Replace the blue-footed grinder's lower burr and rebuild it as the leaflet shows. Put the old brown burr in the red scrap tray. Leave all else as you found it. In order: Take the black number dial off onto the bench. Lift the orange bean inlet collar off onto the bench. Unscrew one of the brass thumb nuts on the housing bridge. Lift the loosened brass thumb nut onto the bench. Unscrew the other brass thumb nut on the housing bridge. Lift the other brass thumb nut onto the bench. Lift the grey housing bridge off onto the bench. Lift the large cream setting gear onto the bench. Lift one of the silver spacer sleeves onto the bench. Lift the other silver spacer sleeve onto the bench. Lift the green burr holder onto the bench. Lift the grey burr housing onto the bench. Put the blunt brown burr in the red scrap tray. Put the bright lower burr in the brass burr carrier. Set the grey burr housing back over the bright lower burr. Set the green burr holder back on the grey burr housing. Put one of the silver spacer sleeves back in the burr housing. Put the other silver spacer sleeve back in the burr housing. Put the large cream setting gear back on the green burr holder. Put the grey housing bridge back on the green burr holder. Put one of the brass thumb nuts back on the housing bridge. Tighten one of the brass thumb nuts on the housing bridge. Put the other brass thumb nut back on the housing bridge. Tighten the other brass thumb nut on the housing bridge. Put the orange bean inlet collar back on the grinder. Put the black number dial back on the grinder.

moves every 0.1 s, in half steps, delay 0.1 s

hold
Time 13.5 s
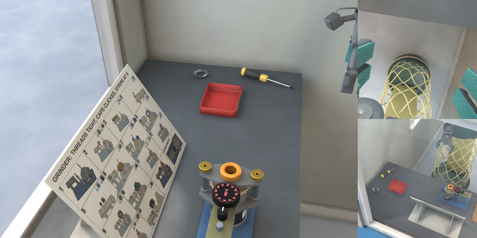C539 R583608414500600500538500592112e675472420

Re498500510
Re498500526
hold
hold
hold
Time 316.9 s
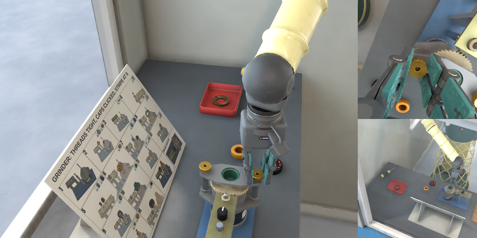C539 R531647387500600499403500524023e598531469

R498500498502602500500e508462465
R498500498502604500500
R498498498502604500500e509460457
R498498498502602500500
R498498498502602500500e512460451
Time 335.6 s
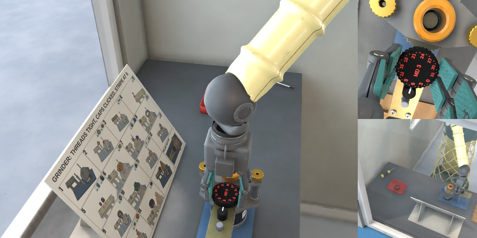C539 R514648375500600500597500475054e600517413

R500528500
R500530500
R500528500
R500520500
R500510500e497504506
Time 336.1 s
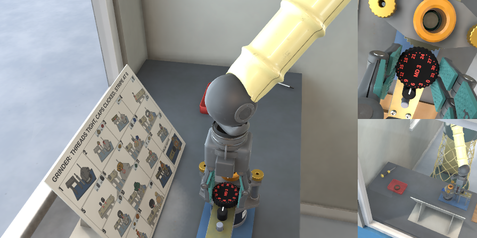C539 R514649375499600500597501475054e600517413

R500502500e499500508
R500494500
hold
hold
R500494500500500500515
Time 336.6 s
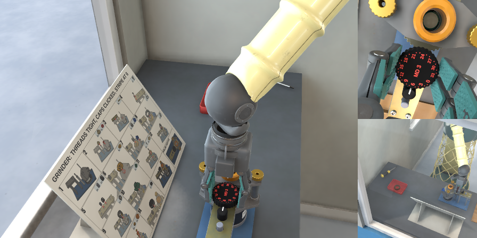C539 R514649375499600500597501475054e601517414

hold
hold
hold
R500492500
R502478500
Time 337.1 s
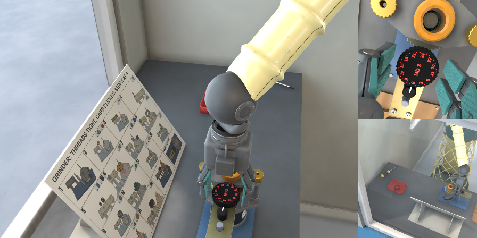C539 R513647375499600500597501475069e601516414

R508462499500500500540
R516452499500500500540
R529444499500500500540
R547436500e542442513
R565432500
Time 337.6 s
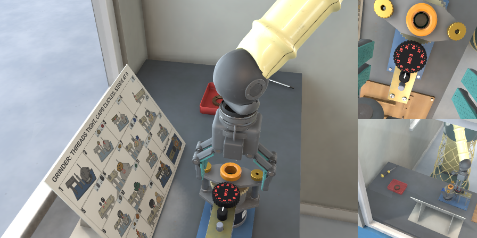C539 R520634374499600500597501475112e609505415

R577438502
R579444501
R571448499e555442511
R555452499e544454513
R538462502
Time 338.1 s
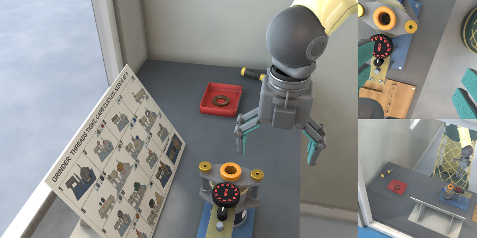C539 R538619374498600500597502475112e624487417

R522474502
hold
hold
R500502498
hold
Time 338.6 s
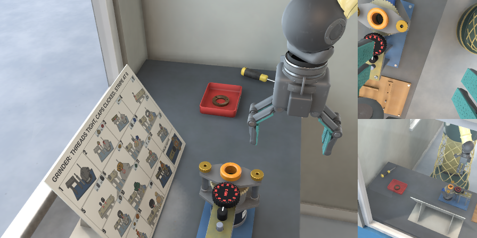C539 R541615374499600500597501475112e627485418

hold
hold
hold
hold
hold
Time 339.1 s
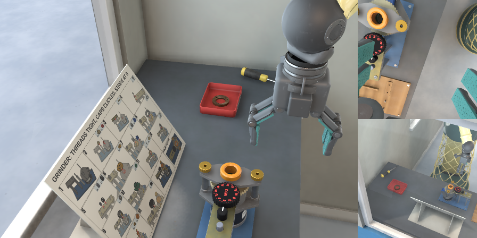C539 R541615374499600500597501475112e627485418

hold
hold
hold
hold
hold
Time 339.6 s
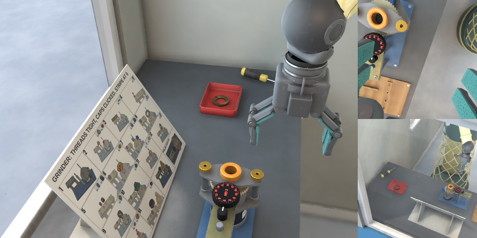C539 R541615374499600500597501475112e627485418

hold
hold
hold
hold
hold
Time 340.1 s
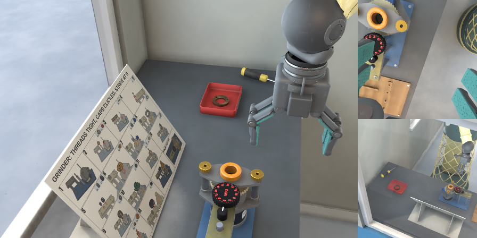C539 R541615374499600500597501475112e627485418

done
